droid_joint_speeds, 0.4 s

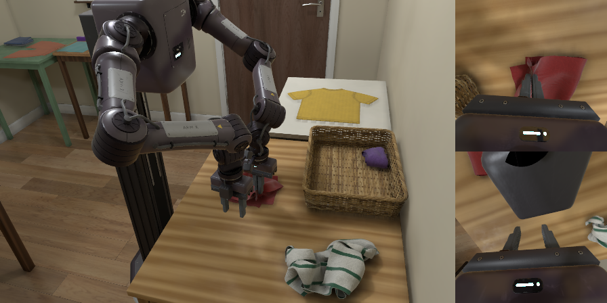R joints 54 61 -86 113 -69 -27 58, 344 -241 92, 0 0 -100, 98 -20 0, 44. L joints 56 -1 -92 69 -74 -31 55, 378 -79 48, 0 -1 -100, -98 19 0, 3. Torso joints 824. Base. Camera 620 -1000 820, -29 79 -54, 95 30 -8

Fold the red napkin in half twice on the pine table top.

[-0.01, 0.00, 0.00, -0.01, 0.01, 0.00, -0.01, 0.60, 0.06, 0.04, -0.02, 0.19, -0.09, 0.02, 0.18, 1.00, 0.003, 0.000, 0.000, 0.000]
